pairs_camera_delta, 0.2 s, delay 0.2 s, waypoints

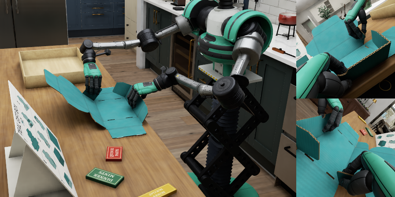R -242 -32 1754, -3 96 28, 42 27 -87, 0, tips 16 40 124, 21 52 126, 5 52 124, -13 51 122, -27 50 110. L -66 22 1694, -41 81 42, 90 29 33, 0, tips 16 -41 124, 23 -53 125, 4 -53 125, -12 -51 122, -27 -51 109. Base. Camera 1552, 2 -92 -39

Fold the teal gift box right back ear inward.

R: position x=+36 y=+6 z=+11 rotation rx=-3.0 ry=-5.1 rz=+16.0 thumb thumb_x=+4 thumb_y=+32 thumb_z=-18 index index_x=-1 index_y=-21 index_z=-10 middle middle_x=+0 middle_y=-5 middle_z=-3 ring ring_x=+0 ring_y=-4 ring_z=-2 little little_x=+2 little_y=-2 little_z=-1 | L: position x=+17 y=-4 z=+8 rotation rx=+4.7 ry=+6.5 rz=-20.0 thumb thumb_x=+3 thumb_y=-31 thumb_z=-17 index index_x=-4 index_y=+18 index_z=-9 middle middle_x=+0 middle_y=+7 middle_z=-4 ring ring_x=+1 ring_y=+8 ring_z=-4 little little_x=+0 little_y=+0 little_z=+0 | base forward=+0 left=+0 turn_left=+0.0
